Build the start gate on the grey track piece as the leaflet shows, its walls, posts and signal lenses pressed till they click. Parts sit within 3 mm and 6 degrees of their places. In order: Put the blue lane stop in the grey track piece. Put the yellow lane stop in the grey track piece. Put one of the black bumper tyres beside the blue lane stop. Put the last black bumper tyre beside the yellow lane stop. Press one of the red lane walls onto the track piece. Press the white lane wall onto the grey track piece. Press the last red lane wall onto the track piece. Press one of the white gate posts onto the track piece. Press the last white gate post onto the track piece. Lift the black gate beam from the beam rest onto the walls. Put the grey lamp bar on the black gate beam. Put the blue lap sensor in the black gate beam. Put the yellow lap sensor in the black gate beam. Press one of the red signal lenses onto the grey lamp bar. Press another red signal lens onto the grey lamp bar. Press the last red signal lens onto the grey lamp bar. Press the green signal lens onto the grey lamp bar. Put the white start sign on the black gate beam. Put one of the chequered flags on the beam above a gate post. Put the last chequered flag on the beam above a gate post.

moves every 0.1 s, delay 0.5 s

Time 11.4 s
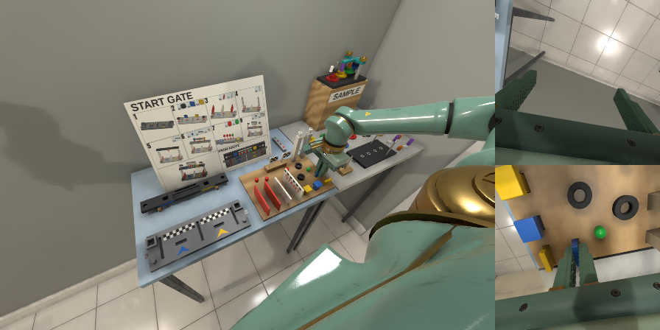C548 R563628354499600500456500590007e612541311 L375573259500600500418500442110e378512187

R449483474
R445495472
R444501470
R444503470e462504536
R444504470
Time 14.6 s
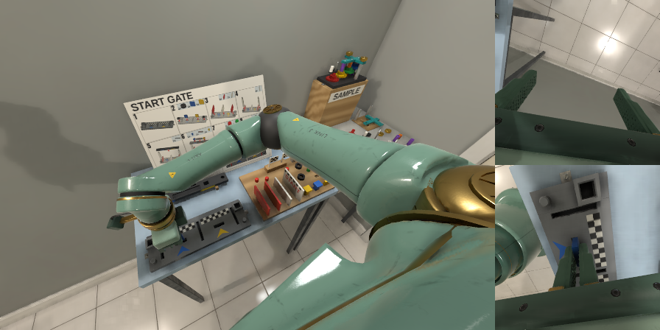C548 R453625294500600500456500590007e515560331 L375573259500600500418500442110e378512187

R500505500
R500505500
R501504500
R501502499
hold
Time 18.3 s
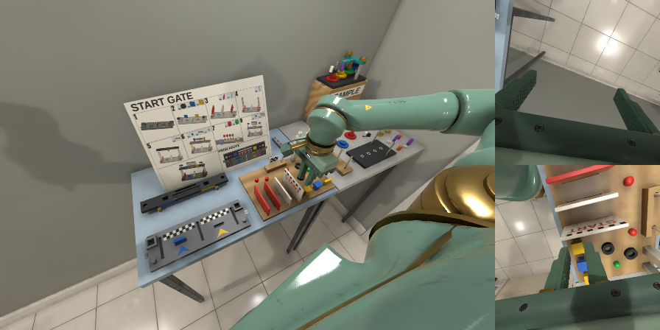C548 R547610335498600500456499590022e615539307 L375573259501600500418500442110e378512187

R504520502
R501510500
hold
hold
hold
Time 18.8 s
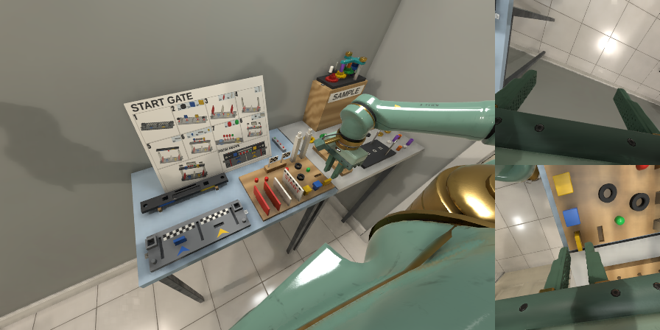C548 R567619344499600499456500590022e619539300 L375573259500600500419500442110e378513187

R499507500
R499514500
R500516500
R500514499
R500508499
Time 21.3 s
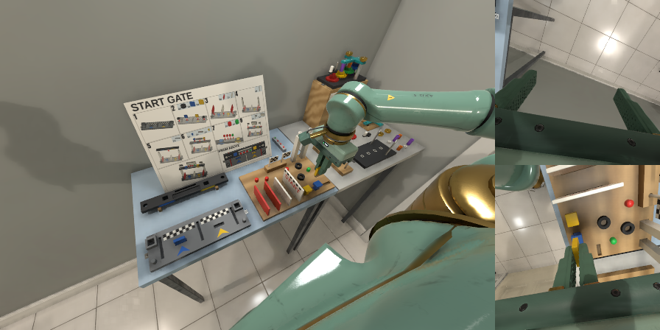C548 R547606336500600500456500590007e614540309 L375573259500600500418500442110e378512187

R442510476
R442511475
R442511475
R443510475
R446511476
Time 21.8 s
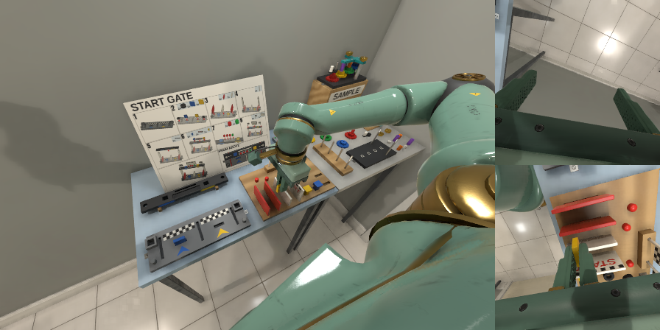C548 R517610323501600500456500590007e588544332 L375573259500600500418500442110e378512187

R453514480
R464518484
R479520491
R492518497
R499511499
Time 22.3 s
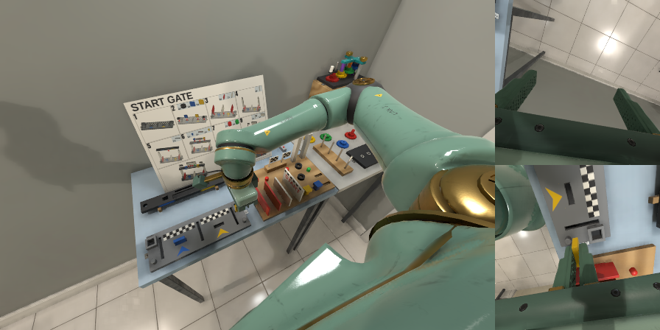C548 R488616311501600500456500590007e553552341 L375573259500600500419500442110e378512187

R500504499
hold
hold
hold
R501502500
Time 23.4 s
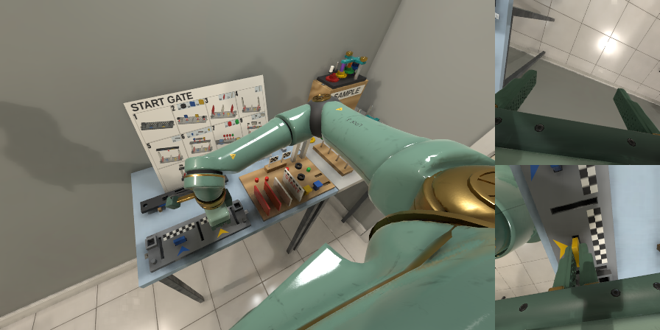C548 R478626306500600500456500590007e542559340 L375573259500600500419500442110e378512187

R500505500
hold
hold
hold
hold
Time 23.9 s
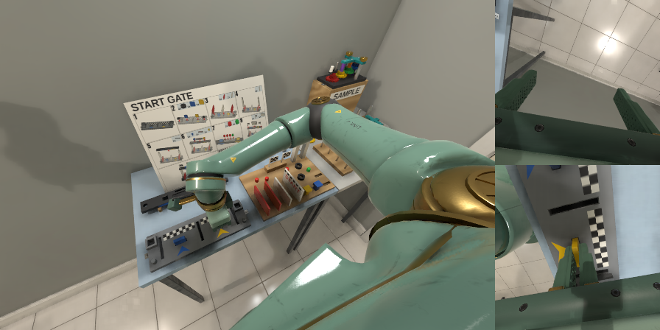C548 R478628306500600500456500590007e542560339 L375573259500600500419500442110e378512187

R501500500500500500510
R501500500500500500508
hold
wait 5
R500498499
R500489499
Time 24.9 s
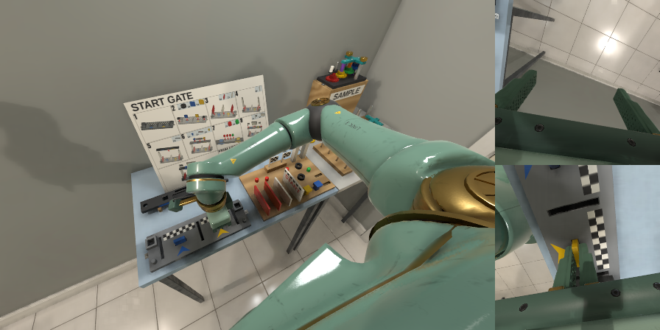C548 R478629306500600500456500590007e542560339 L375573259500600500418500442110e378512187

R502479501
R516474510
R531475519500500500525
R544481528
R551488532
R555491534
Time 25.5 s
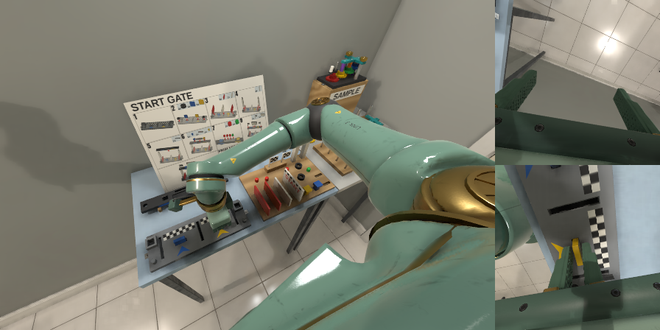C548 R478626306500600500456500590015e542558340 L375573259500600500419500442110e378512187

R555491534
R555491534
R554492534
R555492535
R554493534
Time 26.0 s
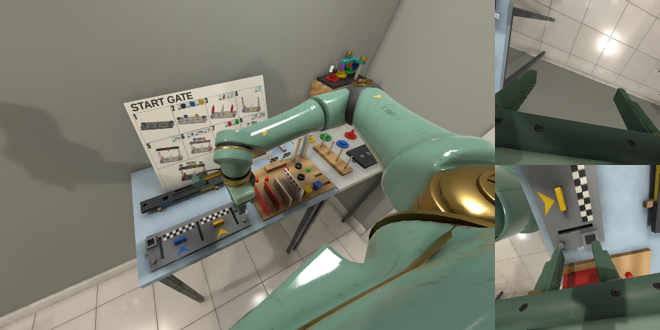C548 R498616319499600500456500590040e570549339 L375573259501600500418500442110e378512187

R554498533
R551505532
R540516526
R527525517
R515527509
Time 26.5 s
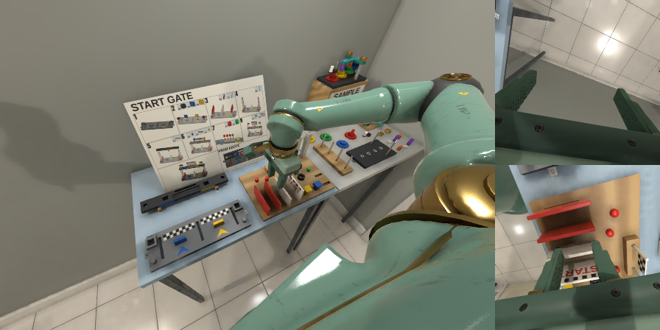C548 R526612337499600500456500590040e599542325 L375573259501600500418500442110e378512187

R506522503
R501512500
hold
hold
hold
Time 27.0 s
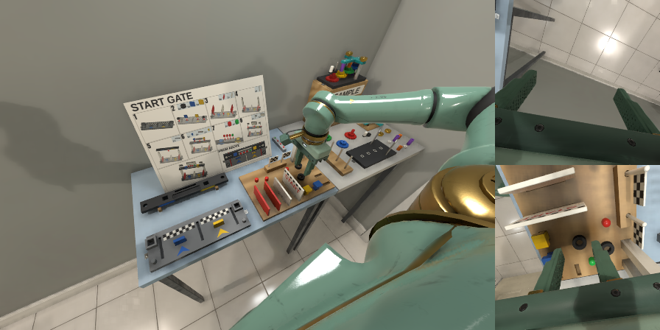C548 R546619350499600499456500590040e607542317 L375573259500600500419500442110e378512187

R500506499
R499512499
R500514499
R500512500
R500507500
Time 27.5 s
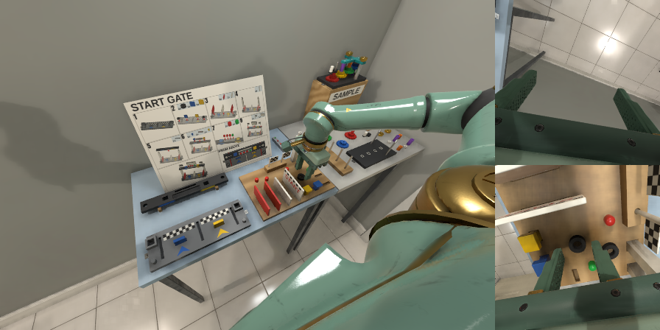C548 R546623350499600500456500590040e606543318 L375573259500600500418500442110e378512187

R500502500500500500500
hold
R500499500500500500460
hold
hold
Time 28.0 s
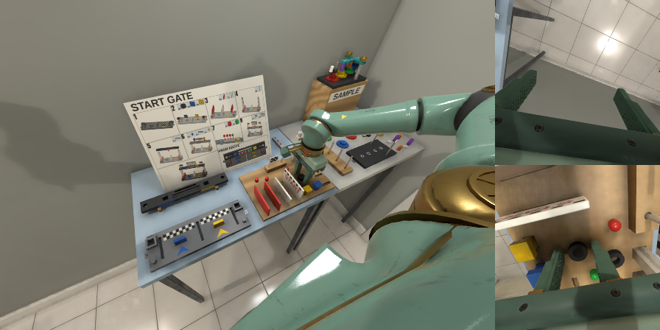C548 R546629350499600500456500590040e605544320 L375573259500600500418500442110e378512187

hold
R500498499
R500490499
R498479498
R492466495
R484459489
R471463481
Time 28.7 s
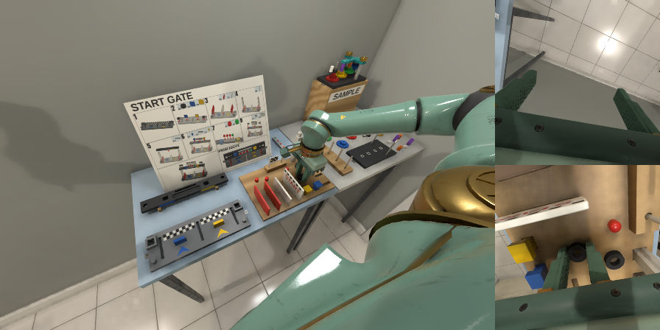C548 R546629350500600500456500590025e605544320 L375573259500600500418500442110e378512187

R459474473
R451488469e469501527
R448498467
R448502467
R448504466
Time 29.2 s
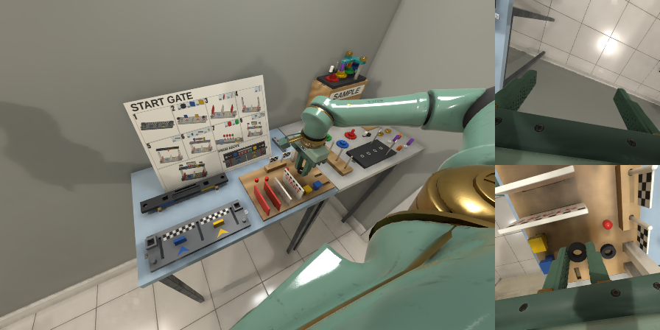C548 R541614347499600500456499590025e605542319 L375573259500600500418500442110e378512187

R448504466
R448505466
R448505465
R448504466
R447504466
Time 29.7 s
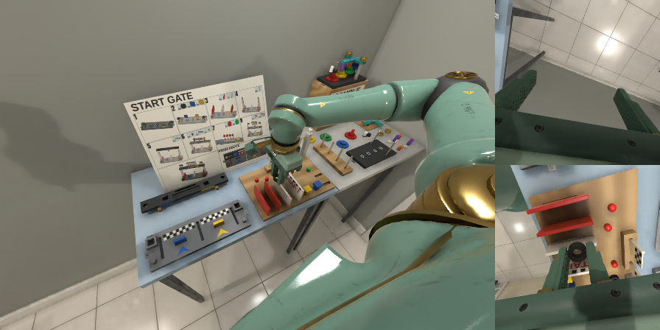C548 R516611331501600500456500590025e584545334 L375573259500600500419500442110e378512187

R448505466
R448505466
R448504467
R447504467
R447505466
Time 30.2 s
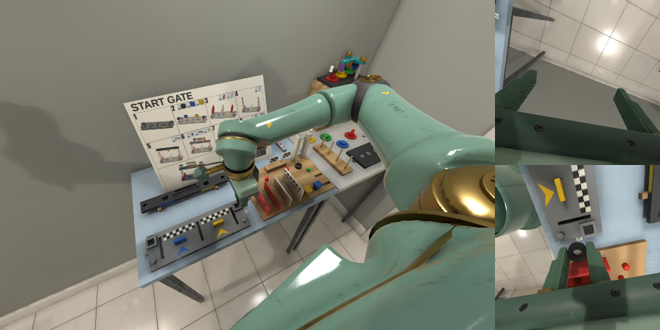C548 R492613315501600500456500590025e559550341 L375573259500600500418500442110e378512187

R449505467
R451506469
R458510473
R467514479
R481517488
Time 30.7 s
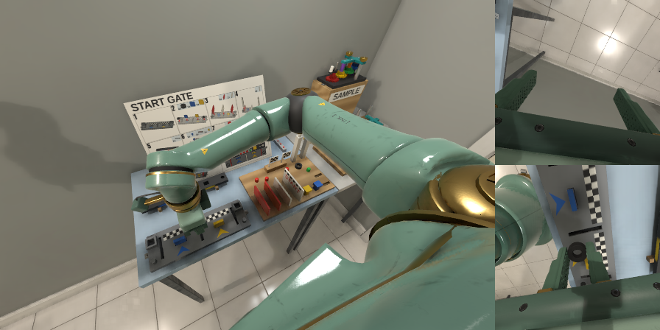C548 R462616296501600500456500590025e518555334 L375573259500600500419500442110e378512187

R492517496
R498511500
hold
hold
R501500500
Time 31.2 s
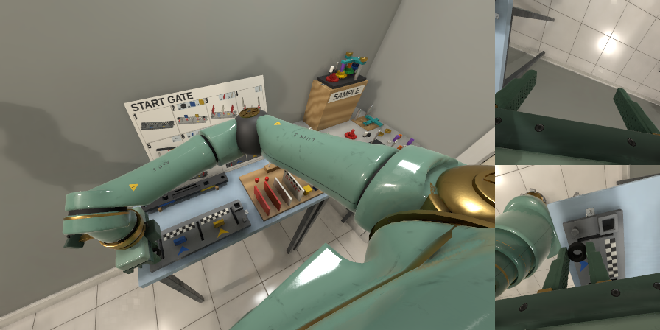C548 R440621282501600500456500590025e500559321 L375573259500600500419500442110e378512187

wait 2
R501501500
R501502500
R501504500
R500504501
R500505500
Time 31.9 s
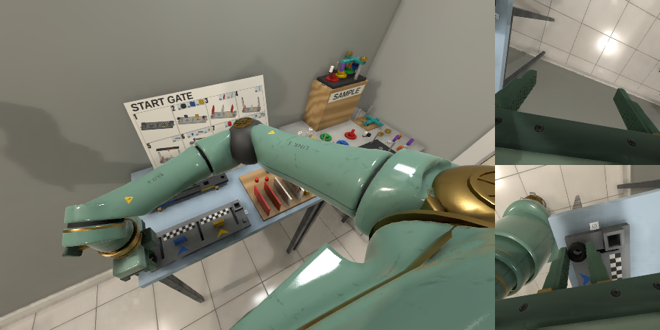C548 R439625281500600500456500590025e500561321 L375573259500600500418500442110e378512187

R500505500
R501506500
R501505500
R501505500
R501505500
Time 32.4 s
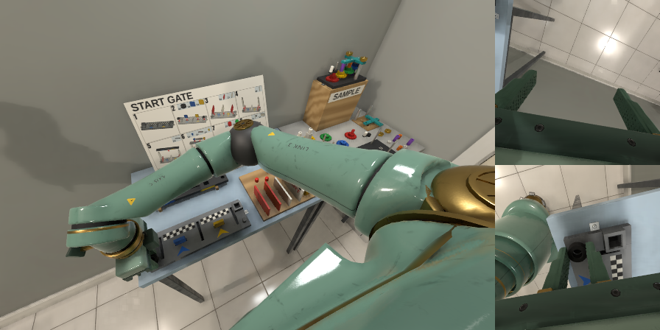C548 R439627282500600500456500590025e500562321 L375573259500600500419500442110e378512187

R501504500
hold
hold
R501502500
R501501500500500500510
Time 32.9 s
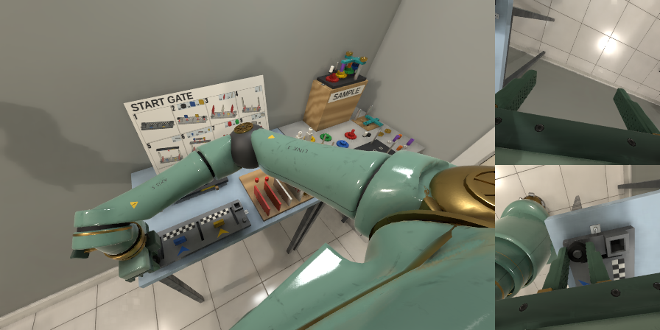C548 R439629282500600500456500590025e500563320 L375573259500600500418500442110e378512187

R501500500500500500508
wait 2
R500498500
R501490500
R505480503500501500500
R517475512500503501500
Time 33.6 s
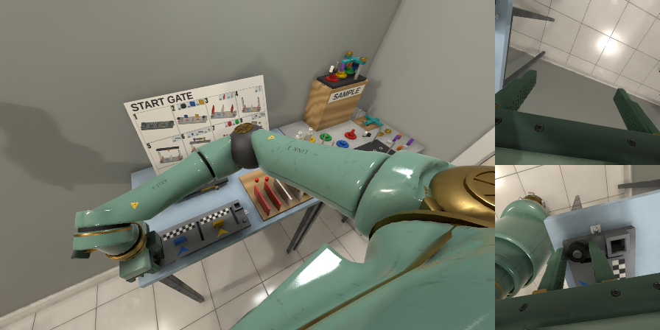C548 R440629281500600500456500590033e500563320 L375573259500600500418500442110e378512187

R530475522499506502507e533491527
R540479529498509503500
R545482533498511504500
R547483535499511504500
R548483535499512504500
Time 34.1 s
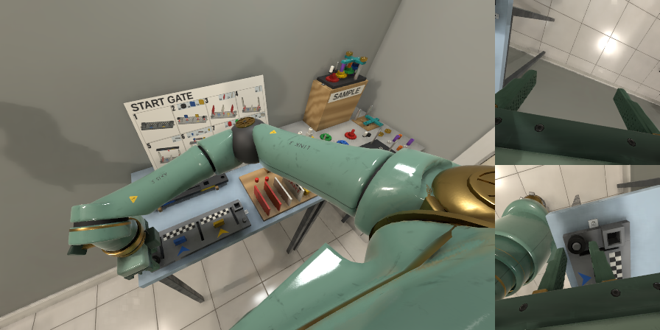C548 R443623284499600500457500590033e503559324 L375573259501600500419500442110e378512187

R548483535499513504500
R549484535499513504500
R548484535499513504500
R548484535499514504500
R548483536500514505500
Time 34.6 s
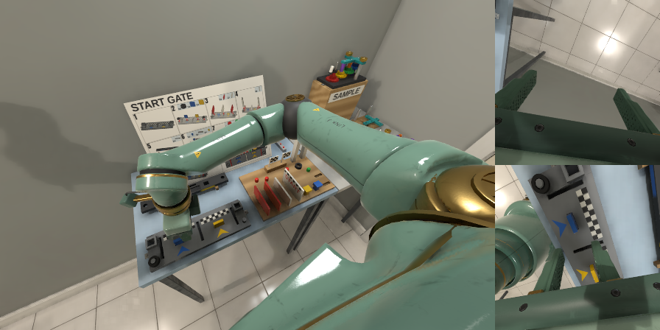C548 R465613301491600498475499597040e532556339 L375573259501600500419500442110e378513187

R548483536500514505500
R548483536500515505500
R548483536501515505500
R547483536501514505500
R547483536501514505500
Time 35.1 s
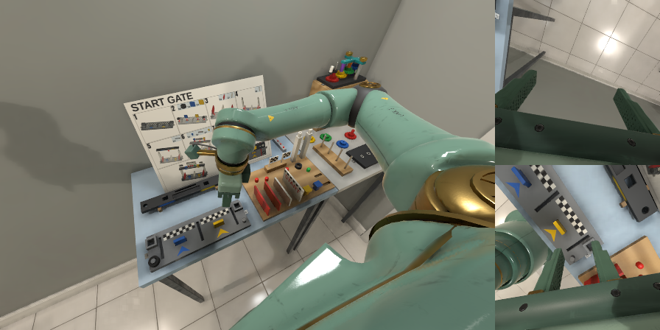C548 R489604319481598500499500600040e570551339 L375573259501600500418500442110e378512187

R547483536501514505500
R548483537502513505500
R548487537502512504500
R548493536502512504500
R543511533502512504500
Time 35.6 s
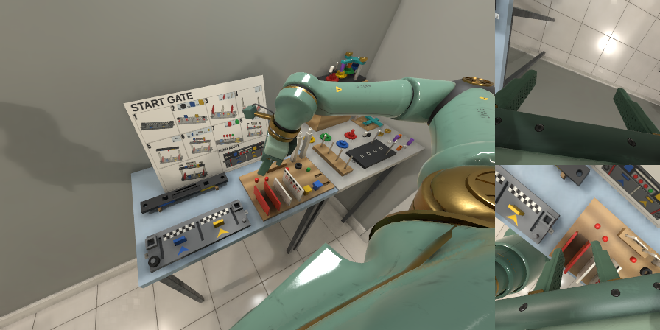C548 R514595338472596507525501597040e601543323 L375573259501600500418500442110e378513187

R537530528502511503500
R526545520502509502500
R516553512502507502500
R508551505502504501500
R504544502
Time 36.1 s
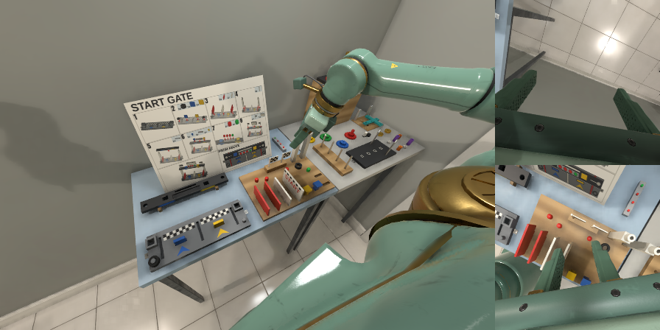C548 R538592357467593516546501589040e615535307 L375573259500600500418500442110e378513187

R501533500
R499523499
R499512498
R500504499
hold
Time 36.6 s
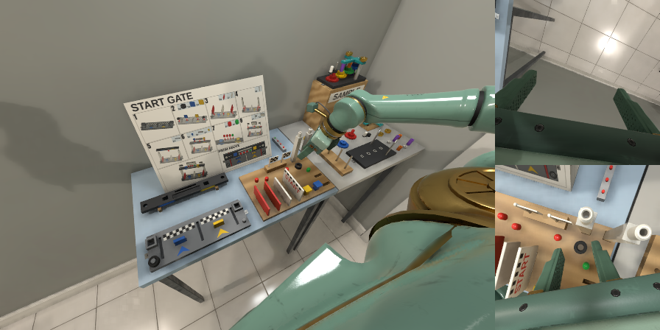C548 R546616364466591522555501583040e615537307 L375573259500600500418500442110e378512187

hold
R499506500500500501500
R499512500
R500515499
R500512499
R500507499
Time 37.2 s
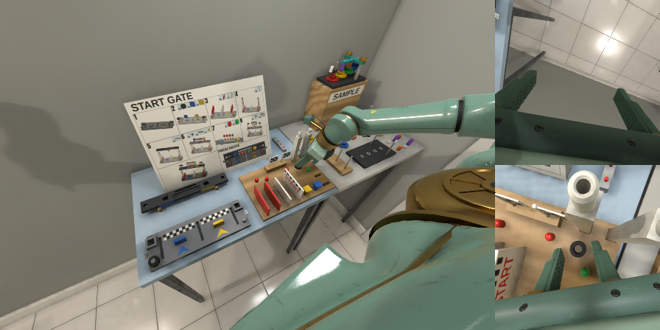C548 R546623364466591522555501583040e613538309 L375573259500600500419500442110e378512187

hold
hold
R500499500500500500460
hold
hold
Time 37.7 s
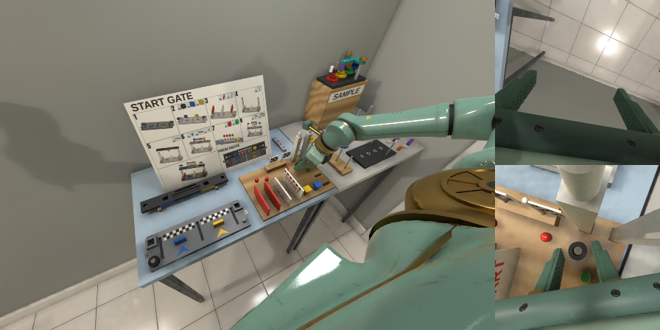C548 R546628364465591522555501583040e612540311 L375573259500600500418500442110e378512187

hold
R500498500
R500490499
R499479498
R496465495500497500500e509494488
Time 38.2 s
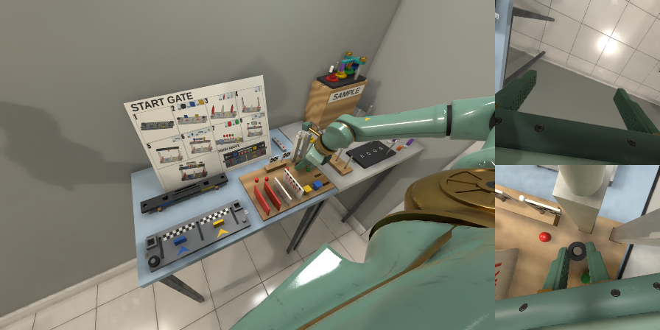C548 R546629364465591522555501583025e612540311 L375573259500600500418500442110e378512187

R490457489500492500500
R479459478500486500500
R468468467500481500500
R461484458499477500500
R458499455499474500500
R456508453499473500500
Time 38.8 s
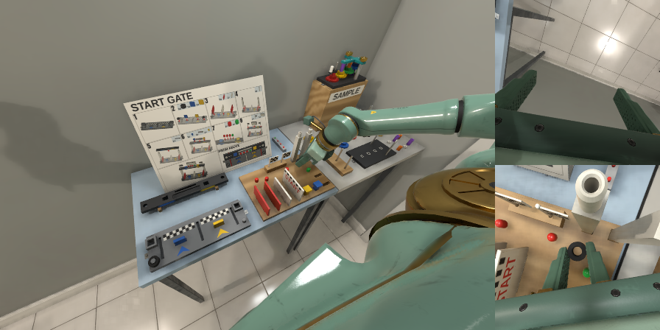C548 R545617362465591521553501585025e615537307 L375573259500600500418500442110e378512187

R456511453499473500500
R457511453499473500500
R458511453500473501500e471517529
R460511455500475501500
R462511458500478500500
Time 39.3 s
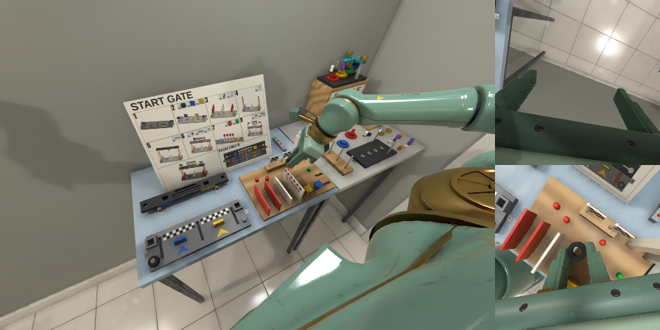C548 R527607343460591507517500599025e612539311 L375573259500600500418500442110e378512187

R468516463500483500500
R475518472500487500500
R486518484
R495517494
R500510499500500501500
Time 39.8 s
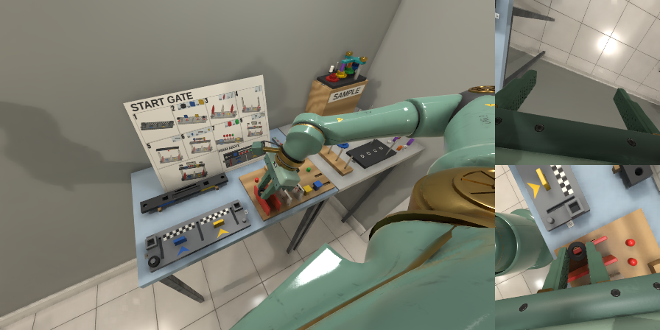C548 R505614319461591487470500595025e595550327 L375573259500600500419500442110e378512187

hold
hold
hold
R500500500
hold
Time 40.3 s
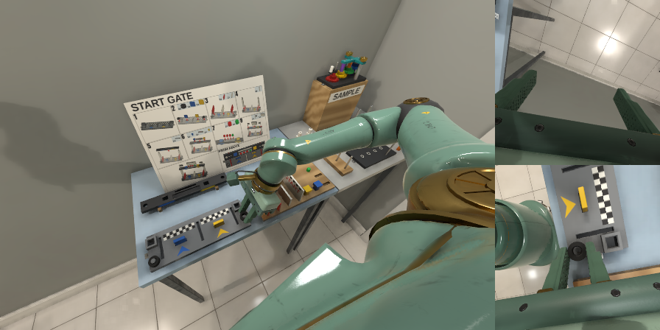C548 R496623309463591481456501590025e586557331 L375573259500600500418500442110e378512187

R500502500
R500504500
R500505499
R500505499
R500505500
R500505500
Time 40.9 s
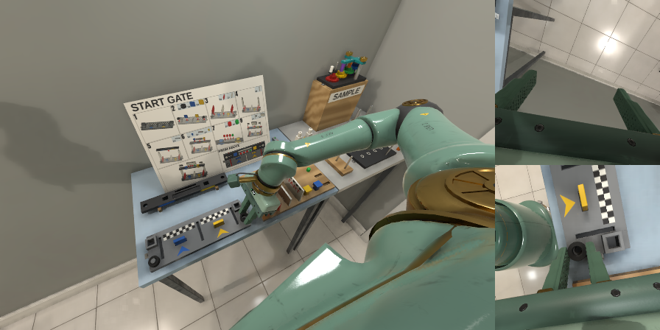C548 R496624309463591481456500590025e586557331 L375573259500600500418500442110e378512187

R500505499
R500505499
R501504500
R501504500
hold
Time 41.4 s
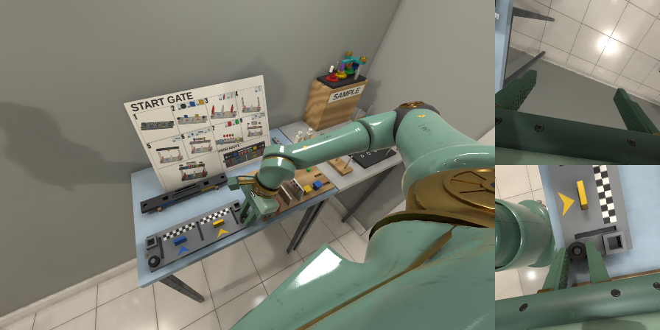C548 R496627309463591481456500590025e586558331 L375573259500600500419500442110e378512187

hold
R500503500
hold
hold
R500501500
